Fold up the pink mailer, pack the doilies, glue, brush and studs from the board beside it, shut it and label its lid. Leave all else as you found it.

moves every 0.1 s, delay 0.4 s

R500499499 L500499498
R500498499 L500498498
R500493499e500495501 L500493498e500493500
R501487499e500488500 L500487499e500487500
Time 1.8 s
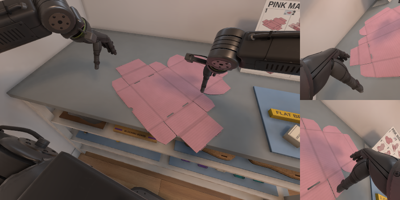C551 R550585343500600500543500590080t513490603i518589604m503590605r489590602l476588586e592523269 L460571357500600500457500410081t513510603i518411604m503410605r489410602l476412586e388539294 E526550

R501480498e500481500 L500480499e500480500
R501474498e500477500 L500474498e501474500
R500468498e500473499 L500467498e501468499
R500468499e499473500 L500468498e501468499
R500472499e499474500 L500472498e501472500
R501474499e500476501 L500474499e500474500
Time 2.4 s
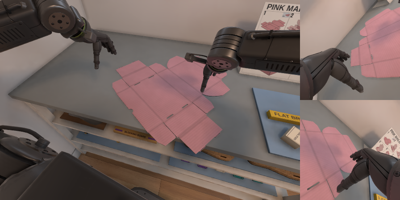C551 R550585343500600500543500590080t513490603i518589604m503590605r489590602l476588586e592523268 L460571357500600500457500410081t513510603i518411604m503410605r489410602l476412586e388539294 E526550

R501474499e500475501 L500474499e500474501
R501472499e500473501 L500472499e500472501
R500472498e499472501 L500472498e500471500
R500472498e499473501 L500471498e500471500
R500472498e499473501 L500471498e500471500
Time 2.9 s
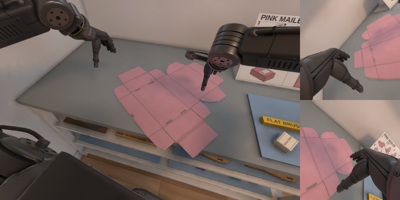C551 R550583343500600500543500590080t513490603i518589604m503590605r489590602l476588586e592522268 L460569357500600500457500410081t513510603i518411604m503410605r489410602l476412586e388537294 E526550

R501472499e500473501 L500472498e500472500
R501471499e500472501 L500471498e500471500
R501471499e500472501 L500471498e500471500
R500470498e499471501 L500470498e501470500
R500471498e499472501 L500471498e501471500
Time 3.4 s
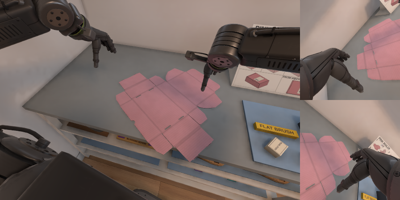C551 R550583343500600500543500590080t513490603i518589604m503590605r489590602l476588586e592521268 L460569357500600500457500410081t513510603i518411604m503410605r489410602l476412586e388536294 E526550

R500471498e499473501 L500471498e501471500
R501474499e500475501 L500474498e500474501
R501479499e500476502 L500479499e500478502
R501486499 L501485499
L501492498
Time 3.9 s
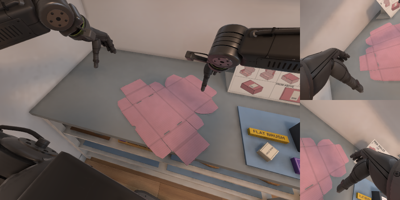C551 R550583343500600500543500590080t513490603i518589604m503590605r489590602l476588586e592522268 L460570357500600500457500410081t513510603i518411604m503410605r489410602l476412586e388537294 E526550

hold
hold
R500498498
hold
hold
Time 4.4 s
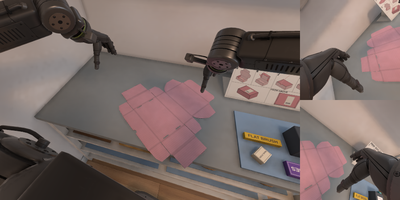C551 R550585343500600500543500590080t513490603i518589604m503590605r489590602l476588586e592523268 L460571357500600500457500410081t513510603i518411604m503410605r489410602l476412586e388539294 E526550

hold
R499500498
R495503497500497501500
R488508495499494503500e504513504
R480513493498490506500e507523505
R473518490498486508500e510534506
R466520487498483510500e511542506
R462520484499481512500e512552505
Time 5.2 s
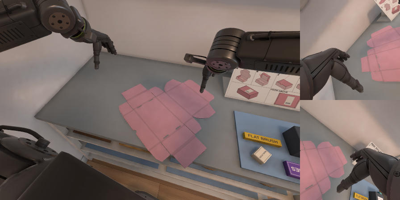C551 R548586342499600499541501591080t513490603i518589604m503590605r489590602l476588586e593524269 L460571357500600500457500410081t513510603i518411604m503410605r489410602l476412586e388539294 E526550

R460518482501479515500e514561501
R462515481504479517500e514569496 Le500499500
R467510482507479518500e514574489
R475506482510482518500e511580482 L500499498
R486503484512485518500e508583474
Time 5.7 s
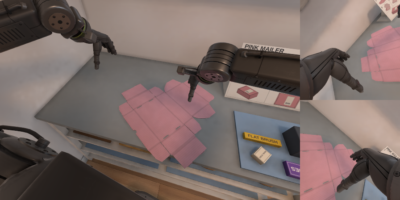C551 R536593338488599495521507598080t513490603i518589604m503590605r489590602l476588586e596537271 L460571357500600500457500410081t513510603i518411604m503410605r489410602l476412586e388539294 E526550

R499501486515490517500e506584464
R514502488517495514500e503582455
R529504489518500511500e499578446
R543509488518505507500e496571439
R554514485518509502500e493563433
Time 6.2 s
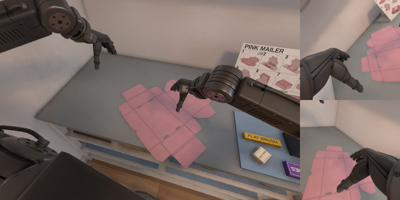C551 R523597331462593502491495599080t513490603i518589604m503590605r489590602l476588586e602574263 L460571357500600500457500410081t513510603i518411604m503410605r489410602l476412586e388539294 E526550

R563519481516512496500e491554429
R568522476514514492500e489545428
R570525471511515488500e488535428
R569526467508515484500e488526431
R565524464505514482500e488517435
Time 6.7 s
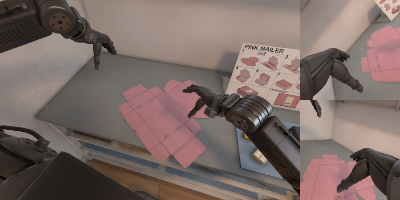C551 R540600327456585527498469595080t513490603i518589604m503590605r489590602l476588586e601602238 L460571357500600500457500410081t513510603i518411604m503410605r489410602l476412586e388539294 E526550

R559521463503513481500e488510442
R552518464501511482500e490505448
R544515467500509483500e491501457
R535511471499507485500e493499465
R526507477499505488500e494498474
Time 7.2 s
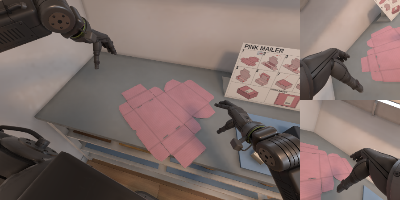C551 R565609317477587543509458590080t513490603i518589604m503590605r489590602l476588586e597612215 L460571357500600500457500410081t513510603i518411604m503410605r489410602l476412586e388539294 E526550

R517504484499504492500e496499484
R510502491499502495500e498499492
hold
hold
hold
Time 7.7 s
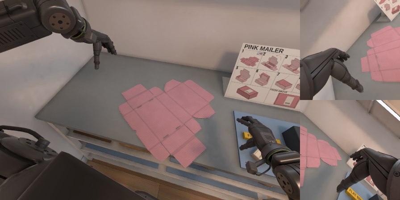C551 R583614304502590544509456589080t513490603i518589604m503590605r489590602l476588586e593613196 L460571357500600500457500410081t513510603i518411604m503410605r489410602l476412586e388539294 E526550

hold
hold
hold
R500499498
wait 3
L500500499
L501505500501501500500
L504515501502503499500e500516504
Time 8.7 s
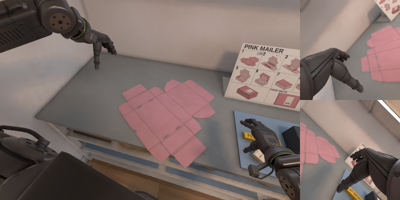C551 R584615303505590544509456589080t513490603i518589604m503590605r489590602l476588586e593613195 L460571357500600500457500410081t513510603i518411604m503410605r489410602l476412586e388539294 E526550

L509529502503506499500e500534508
L516544502504509498500e501551511
L525557500506512496500e506567510
L534565495508513494500e510580505
L544567488510514493500e518590500
L553564480511514491500e525595492
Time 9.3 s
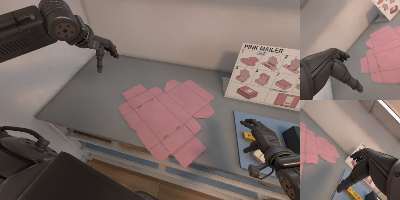C551 R584615303504590544509456589080t513490603i518589604m503590605r489590602l476588586e593613195 L462577358501600502453502412081t513510603i518411604m503410605r489410602l476412586e388543296 E526550

L560555473513514489500e533594484
L562544469514512488500e538589476
L560531468514509488500e541579471
L553519469513506489500e541566469
L544510473511504490500e536551471
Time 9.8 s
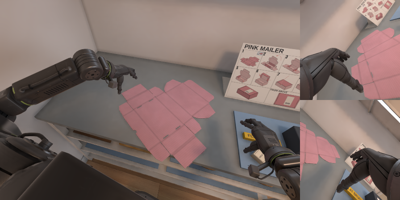C551 R584614303505590544509456589080t513490603i518589604m503590605r489590602l476588586e593613194 L478604355511599512438516423081t513510603i518411604m503410605r489410602l476412586e393575297 E526550

L532503479508502492500e529536476
L520500486506501494500e519522484
Le510511491
L503500497
R499499499
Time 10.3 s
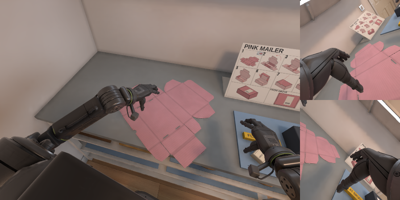C551 R584614303504590544509456589080t513490603i518589604m503590605r489590602l476588586e593613195 L501615344528592528434539435081t513510603i518411604m503410605r489410602l476412586e408607287 E526550

hold
hold
hold
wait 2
L499499498
hold
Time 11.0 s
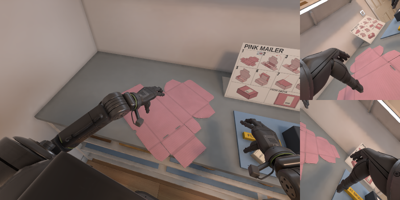C551 R584614303504590544509456589080t513490603i518589604m503590605r489590602l476588586e593613195 L505615342532590531436544437081t513510603i518411604m503410605r489410602l476412586e413612282 E526550

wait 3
B499503500
B496512498
B492525497
B488537495
B484547494
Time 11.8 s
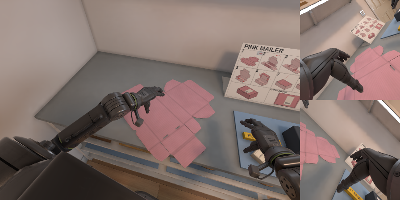C551 R584614303504590544509456589080t513490603i518589604m503590605r489590602l476588586e593613195 L505614341531590531436544437081t513510603i518411604m503410605r489410602l476412586e413612282 E526550

B482554493
B481559493
B480561492
B480560492
B482556493
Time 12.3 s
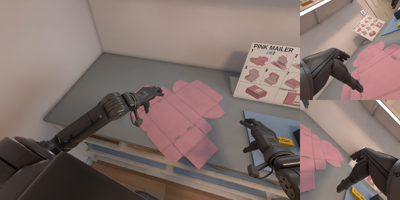C551 R583614303504590544509456589080t513490603i518589604m503590605r489590602l476588586e595613195 L504614341531590531436544437081t513510603i518411604m503410605r489410602l476412586e415612281 E525550

B484550494
B486541495
B490530496
B494518498
hold
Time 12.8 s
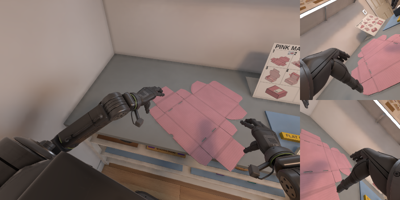C551 R584614303505590544509456589080t513490603i518589604m503590605r489590602l476588586e597613195 L505614341532590531436544437081t513510603i518411604m503410605r489410602l476412586e417612282 E526550

R503501499
hold
hold
hold
hold
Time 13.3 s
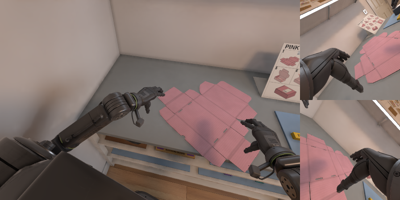C551 R584614303505590544509456589080t513490603i518589604m503590605r489590602l476588586e593613194 L505614341532590531436544437081t513510603i518411604m503410605r489410602l476412586e414612282 E526550

hold
hold
hold
E488500
E462500
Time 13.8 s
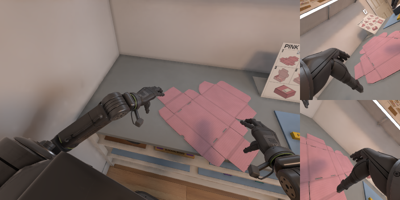C551 R584614303505590544509456589080t513490603i518589604m503590605r489590602l476588586e593613195 L505614341532590531436544437081t513510603i518411604m503410605r489410602l476412586e413612282 E526550

E428501
E400501
E387501
E395501
E421501
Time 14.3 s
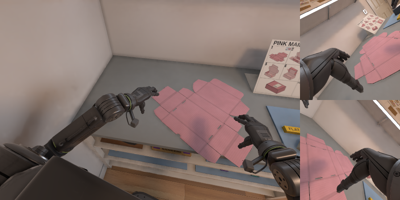C551 R577614310501590544502456590080t513490603i518589604m503590605r489590602l476588586e596613203 L495614341529590533441544432081t513510603i518411604m503410605r489410602l476412586e409612275 E521550

hold
hold
hold
hold
hold
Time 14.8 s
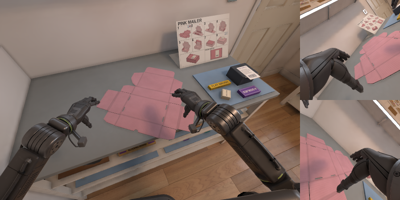C551 R528614338479590538457456579080t513490603i518589604m503590605r489590602l476588586e597613254 L441614325508590543483544412081t513510603i518411604m503410605r489410602l476412586e399612224 E491550

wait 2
R506508506497501496500 L500509519496500503500
R513518513494502492500 L500518538491501506500
R518525520491503489500 L499525554488501508500
R520528522490504488500 L499526560487501508500
R520527521489504488500 L500526560487501509500
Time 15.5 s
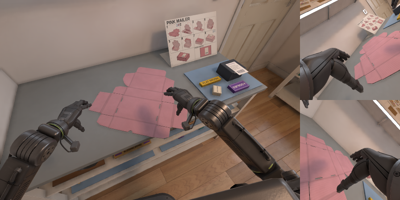C551 R523615340478590537453457577080t513490603i518589604m503590605r489590602l476588586e596613259 L437615324506590543486543411081t513510603i518411604m503410605r489410602l476412586e399612222 E489550

R520527520490504487500 L500526559487501509500
R520527520490504487500 L500527559487501509500
R519528521490503487500 L500527560487500509500
R519528521490503487500 L500527561487500509500
R519527521490503488500 L500527561487501509500
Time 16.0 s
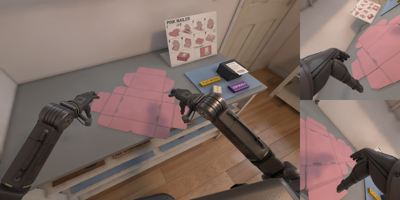C551 R532626348495597524452476584080t513490603i518589604m503590605r489590602l476588586e596610266 L436627346496597525481524405081t513510603i518411604m503410605r489410602l476412586e405612248 E489550

R519527520490504488500 L499527559487501509500
R519526519491504488500 L500525556488501509500
R514518513493503491500 L500517539492501507500
R507509507 L500508520496500504500
R502502501
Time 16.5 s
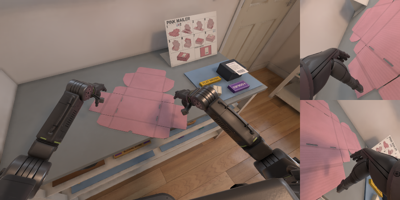C551 R540639356514599509453498588080t513490603i518589604m503590605r489590602l476588586e592609275 L436639371484599506478502402081t513510603i518411604m503410605r489410602l476412586e418603274 E489550

hold
hold
hold
hold
hold
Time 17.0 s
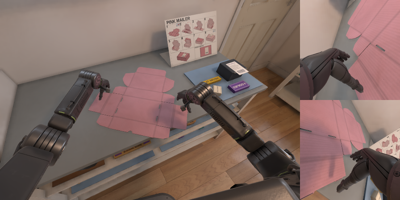C551 R544643359521598503456507589080t513490603i518589604m503590605r489590602l476588586e590608278 L435643381478598498478493403081t513510603i518411604m503410605r489410602l476412586e427594286 E489550

R499499499 L500499499
hold
R499499500
hold
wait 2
R500510503 L501510503
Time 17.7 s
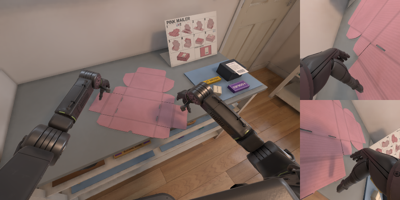C551 R544643360522598503456507589080t513490603i518589604m503590605r489590602l476588586e590608278 L435643381478598498478493403081t513510603i518411604m503410605r489410602l476412586e428594286 E489550

R501520506 L502519506
R501523507 L502523505
R500519504 L502518503
R500514501 L501514500
R499512499 L500511496
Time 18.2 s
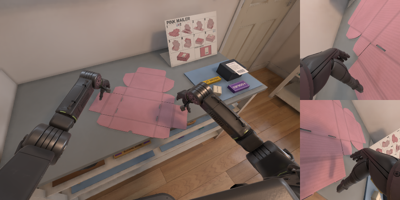C551 R544645361522598503456507590080t513490603i518589604m503590605r489590602l476588586e590609279 L436645382478598498478493403081t513510603i518411604m503410605r489410602l476412586e428593286 E489550

R495508500 L499507481500496500500
R489504502 L499504465500492500500
R484503500 L498502451500489500500
R480503497m502502500 L497502443500489500500
R479503494 L497501440500491500500
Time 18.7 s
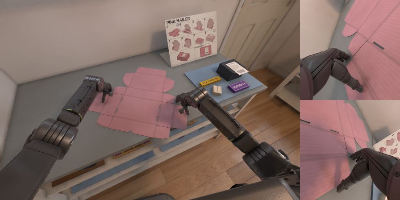C551 R544652362521598503456507590080t513490603i518589604m503589605r489590602l476588586e587610278 L436652383478598498478493403081t513510603i518411604m503410605r489410602l476412586e434591289 E489550

R478502491m503502501 L497501438499494500500
R478502490 L497501438
R480502490m504500501 L497502438i503503501
R483502491i504502500 L497502438
R487502491 L499502438m501503501
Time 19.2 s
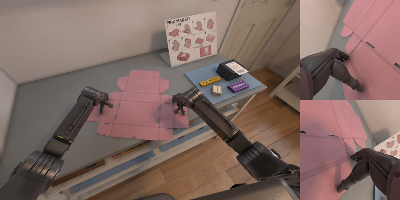C551 R538653363521598504457506590080t513490603i514588605m502590605r489590602l476588586e584612280 L435653364478598497492495400081t513510603i515410604m503410605r489410602l476412586e422607272 E489550

R492502491i505503499m504497501 L500502438498500499500i502504502m503503501e477505452
R495503492 L501503438i502504502
R498503492i505503499m503496501 L502503442
R500503492i504503499m502495501 L502503448m503502500
R501503493i503503499 L503503459497500500500
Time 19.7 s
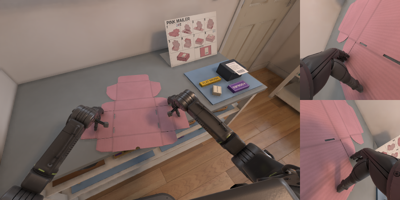C551 R532652360521598504457506590080t513490603i515587605m503592605r489590602l476588586e580614280 L434652339478598497494496400081t513510603i518409603m501410605r489410602l476412586e412615251 E489550

R502503493m502494501 L504503470i500503501
Ri501501500m502493501 L504503482i499504501
Ri500499500m501492501
R501502497i499498501m501491502 L501503495
Li499502501m501503501
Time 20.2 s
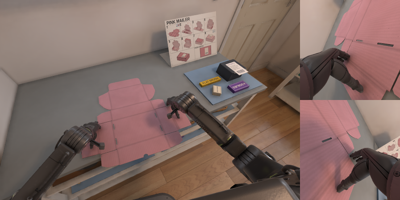C551 R531653357521598505456505590080t513490603i520591603m504593605r489590602l476588586e581615278 L436653318479598497494496400081t513511603i519410604m504410605r489410602l476412586e404615232 E489550

Ri498498501m500491502
Ri498497501
Ri498497501m500491501 L499500499
L496491501
L491484506m501505502
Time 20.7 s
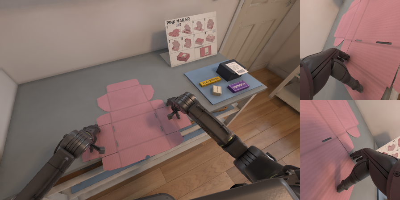C551 R532653357521598504456505590080t513490603i520591603m504591605r489590602l476588586e581614278 L436652315479598497494495400081t513511603i518411604m503409605r489410602l476412586e404615230 E489550

Rm500493502 L483485515m500501501
Rm500494502 L479494521i500498500m499498500
Ri500498501 L480503520
R502503498m500495501 L485508514i500497499m499498499
L492511507
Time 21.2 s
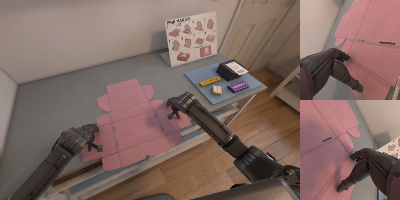C551 R532652357521598504456506590080t513489603i518589604m504588605r489590602l476588586e582614278 L434650316479598495494494400081t513511603i517413605m504413606r489410602l476412586e403615231 E489550

Ri500499500m500496501 L498512501
R501503498 L503509495
R500503497 L507504490
R499503497i500502499m500497501 L509502487
R498503496m501497501 L511501485
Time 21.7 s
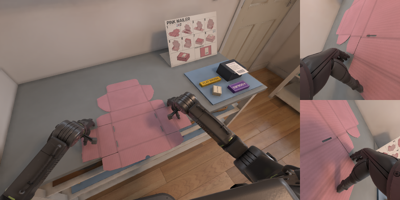C551 R532652357521598504456506589080t513489603i517588605m503588605r489590602l476588586e582614277 L428651323479598495494493400081t513511603i517411604m503410605r489410602l476412586e402613235 E489550

R498503496i501503499 L511501485i501501500m501502500
R497503496m502497501 L511501485
R497503496i502504499 L510501485i501502501m502503501
R497503496 L509501486
Ri501503499m503498501 L506501490
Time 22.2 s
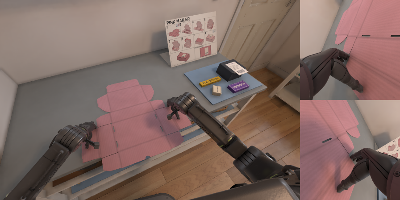C551 R531652356521598504456506590080t513489603i517586605m502589605r489590602l476588586e581615277 L430653319479598496494494400081t513511603i517410604m502409605r489410602l476412586e402614232 E489550

Ri501502499
Rm504498501 Lm501503501
Ri501500500 L501501498
hold
Rm505499501 Lm501504501
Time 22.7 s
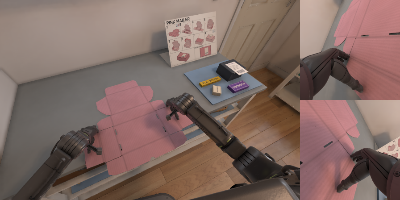C551 R530653356521598504456505590080t513489603i518591604m502589606r489590602l476588586e581615277 L434653314479598496494494400081t513510603i517411604m503409605r489410602l476412586e403615229 E489550

R499496499t500504501i501500500m502496500r500496500l500497502 L500495500
R498481501499497501500t500510501i500499500m501491500r500490500l500493504 L499481504499502500500i501501500
R496469500500495503500t500512501m500489499r500488500l500491504 L502471509500505500500
R490470490502490506500t500513500m499489499r500488500l501490504 L512474514500510499500i500499500m499499499
R485481479503486509500t500512500i500503499m500488500r500488500l501491503 L523486516501515499500m499498499
R481491471503483511500t500511500m500488500r500489500l500491501 L531496518501519498500
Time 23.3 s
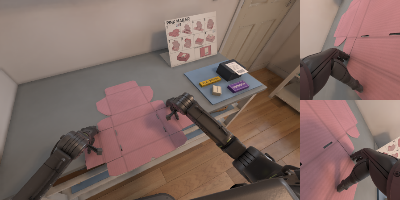C551 R530652355521598504456506590080t513492604i518589604m504587606r490587602l476586587e581615277 L434652314479598495494494400081t513510603i518412605m504412606r489410602l476412586e403615229 E489550

R479496468503481512500t500507500i500495501m500498500r500500499l500500501 L534501519502521498500m500498500
R478497467504481513500t500501500i500498500m500499500r500499500l499500500 L534503520502521498500m500499500
R478498467504481513500t500502500i500495500m500497500r500497500l500496500 L534504520502521498500
R477497467504481514500i500495499m500496500l500495500 L535504519502521498500
R478498467504481514500l500496500 L535504519502521498500
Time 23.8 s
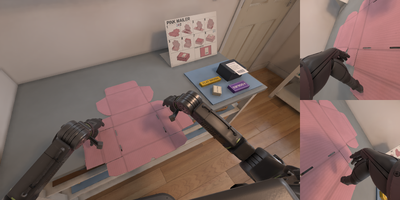C551 R523643348508599511439497579053t513511605i518586605m503568605r490569602l477571592e587613274 L443645321480598500473495404081t513511603i518411604m503411605r489410602l476412586e403614238 E489550

R477498467504480514500i500497498l500499500 L535504520502522498500
R478498467503480513500i500494499 L535504520502522497500
R477498468504481513500i500490499 L535504520502522497500
R480498472503483512500t500509499i500497500m500497500 L530503517502519498500
R487499481t500499500i500499500m500499500 L520501511
